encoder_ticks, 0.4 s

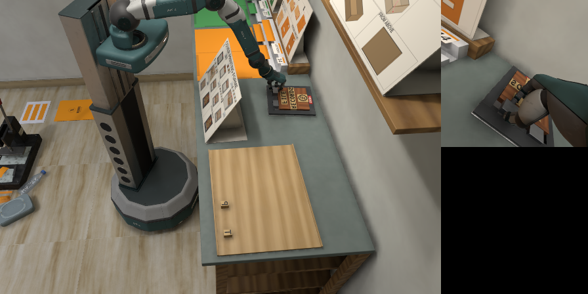R joints -27 75 79 -11 12, 626 314 44, -4 12 -99, 95 30 0, 11, tips 15 29 124, 15 65 126, 6 45 63. Torso joints 855. Base. Camera 791 -1007 1172, -21 60 -77, 94 33 0
1740,2902,2941,1923,2184,11,15,29,124,15,65,126,6,45,63,855,0,0,2048

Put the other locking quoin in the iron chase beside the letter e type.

1745,2905,2938,1927,2178,0,16,38,122,16,54,123,6,44,63,855,0,0,2048
